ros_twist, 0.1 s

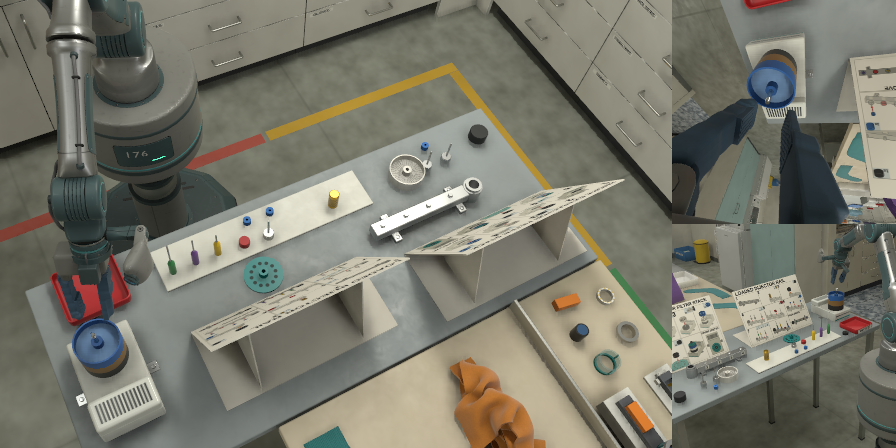R 703 -117 234, 41 -7 -91, 20 98 1, 34. Base. Camera 1268 51 1444, -46 22 -86, 28 96 9

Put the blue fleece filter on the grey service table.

twist: {linear: {x: 0.015, y: -0.027, z: -0.105}, angular: {x: 0.00, y: 0.00, z: 0.00}}
gripper: {position: 0.034}
cmd_vel: {linear: {x: 0.000, y: 0.000}, angular: {z: 0.00}}
